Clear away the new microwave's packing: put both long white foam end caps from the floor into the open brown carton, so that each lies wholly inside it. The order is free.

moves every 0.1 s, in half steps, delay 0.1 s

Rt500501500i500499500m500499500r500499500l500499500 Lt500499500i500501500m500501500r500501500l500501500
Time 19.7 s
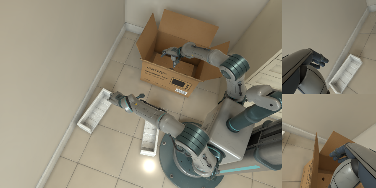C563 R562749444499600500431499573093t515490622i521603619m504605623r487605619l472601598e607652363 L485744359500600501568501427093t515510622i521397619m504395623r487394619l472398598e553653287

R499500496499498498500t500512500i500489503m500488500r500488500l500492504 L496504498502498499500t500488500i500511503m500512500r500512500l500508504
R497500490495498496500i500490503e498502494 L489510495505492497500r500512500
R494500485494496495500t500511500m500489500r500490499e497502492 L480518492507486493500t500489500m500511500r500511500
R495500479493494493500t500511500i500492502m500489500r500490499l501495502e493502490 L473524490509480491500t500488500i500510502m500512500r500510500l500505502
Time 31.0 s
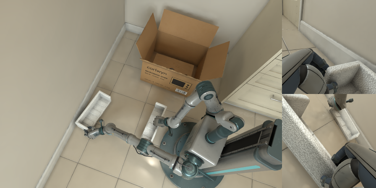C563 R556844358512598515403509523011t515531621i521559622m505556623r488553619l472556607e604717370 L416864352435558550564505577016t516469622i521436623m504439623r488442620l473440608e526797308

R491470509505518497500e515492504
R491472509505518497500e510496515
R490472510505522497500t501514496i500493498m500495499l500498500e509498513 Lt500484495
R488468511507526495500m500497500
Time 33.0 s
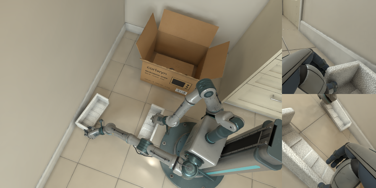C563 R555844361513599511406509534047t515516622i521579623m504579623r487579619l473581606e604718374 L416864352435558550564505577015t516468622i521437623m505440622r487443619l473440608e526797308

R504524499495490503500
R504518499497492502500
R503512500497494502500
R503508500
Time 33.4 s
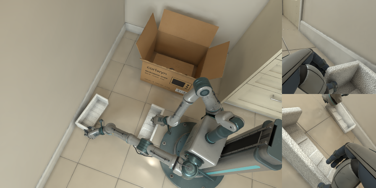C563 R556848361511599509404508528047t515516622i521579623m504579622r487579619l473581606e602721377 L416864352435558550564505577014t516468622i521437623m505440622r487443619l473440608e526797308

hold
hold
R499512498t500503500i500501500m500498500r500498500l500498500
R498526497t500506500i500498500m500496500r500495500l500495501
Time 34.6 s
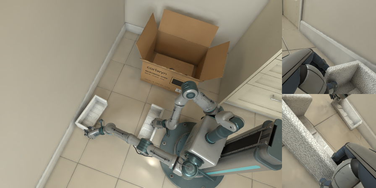C563 R555864360509599508404507526025t515526622i521566623m504568623r487568619l472570608e588735379 L416864352435558550564505577014t516467622i521437623m505440622r487443619l473440608e526797308

Rt500504500i500495499m500494500r500496500l500495500 Lt501488496i500508498r500502499
Rt500505500m500494500r500496500l500495500
Rt500499500i500502501m500494500r500496500l500496500
Rt500499500m500494500r500496500l500495500
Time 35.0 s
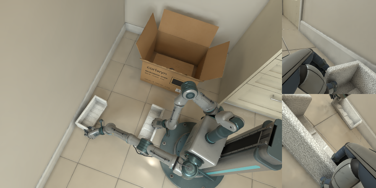C563 R555865360509599508404507527017t515529623i521562622m504561623r487563619l472563608e587735379 L416864352435558550564505577013t516467622i521438622m505440622r487443618l473440608e526797308

Rm500494499r500496500l500495500
Rt501510498i500497500m500499499r500495500l500497500
Rt501519494i500493498m501499498
Rt502524491i500490497m501496497 Lt501486496i499508498r500501500l500501500
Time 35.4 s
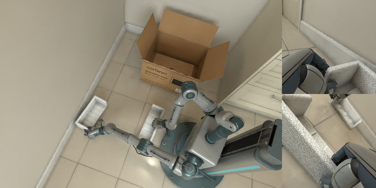C563 R555865360509599508404507526015t516531622i521562623m504559623r487557619l472558608e587735379 L416864352435558550564505577013t516467622i521438622m505440622r487443618l473440608e526797308

Rt501519493m501493497r501498499
Ri499489497m500491496r501497499
R500496500m500492497
R498484501t501518493
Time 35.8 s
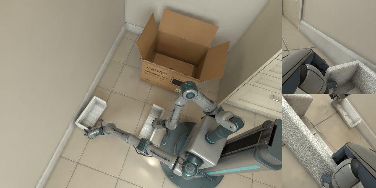C563 R555864360509599509404507526013t516532622i521562622m504559623r488556619l472558608e587735379 L416864352435558550564505577013t516467622i521438623m505440622r487443619l473441608e526797308

R498470501500502500500 Lt501487496i500509498r501502499
R498464501502504499500
R497462502502506499500
R495462503502508499500
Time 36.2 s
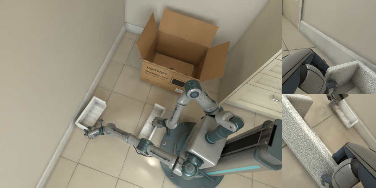C563 R555858360510599509404507529011t516534621i521562622m504558623r488555619l472558608e591730378 L416864352435558550564505577013t516467622i521438623m505440622r488443618l473441608e526797308

R496466505503510500500
R495464503504510499500
R493460505503512498500t500516494r500498499
R490456510505518497500
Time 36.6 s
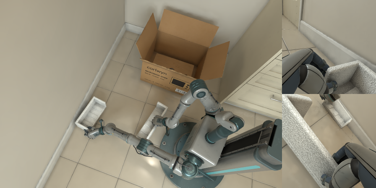C563 R554850361511599510407506536010t516534621i521562622m504558623r488555619l472558608e597724375 L416864352435558550564505577012t516466622i521438623m505440622r488443618l473441608e526797308

R488452511506522498500
R487450509506522498500
R485452510507524495500
R485450513507528495500
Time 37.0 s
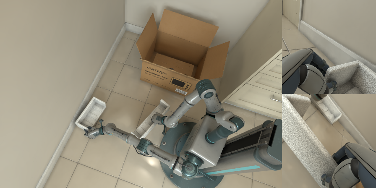C563 R552839363514598512414506550010t516535621i521561622m504558623r488555619l472558608e605718372 L416864352435558550564505577012t516466622i521438623m505440622r488443618l473441608e526797308

R485448513507530495500
R482448513508534494500t500514495m501493497 L503498500
R479446515510536493500 L504496499
R480448517507536493500 L510492500500502500500
